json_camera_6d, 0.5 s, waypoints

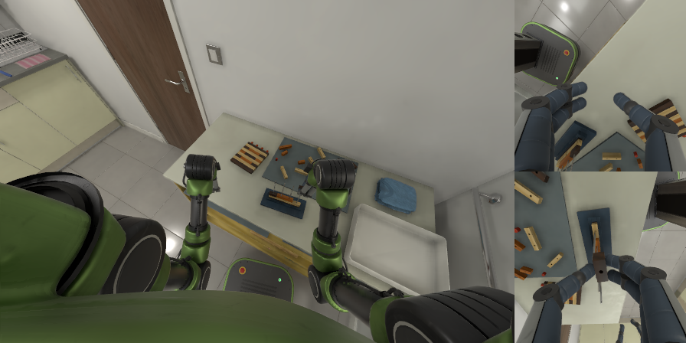R 178 62 649, -16 49 86, -37 77 -51, 12, tips 0 -14 145, 12 14 147, -12 16 146. L -181 50 736, 0 54 84, -19 -82 53, 35, tips 0 27 146, 12 -25 147, -12 -26 147. Base. Camera 801, 0 -54 -84
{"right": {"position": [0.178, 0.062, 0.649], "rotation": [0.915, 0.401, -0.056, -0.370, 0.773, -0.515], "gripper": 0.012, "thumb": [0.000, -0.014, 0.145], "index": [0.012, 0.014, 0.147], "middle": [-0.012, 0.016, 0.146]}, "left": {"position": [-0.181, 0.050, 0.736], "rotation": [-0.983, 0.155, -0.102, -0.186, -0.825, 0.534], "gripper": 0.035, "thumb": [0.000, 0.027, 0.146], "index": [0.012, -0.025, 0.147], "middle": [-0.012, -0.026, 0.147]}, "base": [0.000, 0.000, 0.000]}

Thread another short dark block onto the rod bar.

{"right": {"position": [0.182, 0.056, 0.657], "rotation": [0.904, 0.419, -0.083, -0.399, 0.758, -0.516], "gripper": 0.000, "thumb": [0.000, -0.009, 0.144], "index": [0.012, 0.010, 0.145], "middle": [-0.012, 0.013, 0.146]}, "left": {"position": [-0.181, 0.050, 0.736], "rotation": [-0.983, 0.155, -0.102, -0.186, -0.825, 0.535], "gripper": 0.035, "thumb": [0.000, 0.027, 0.146], "index": [0.012, -0.025, 0.147], "middle": [-0.012, -0.026, 0.147]}, "base": [0.000, 0.000, 0.000]}
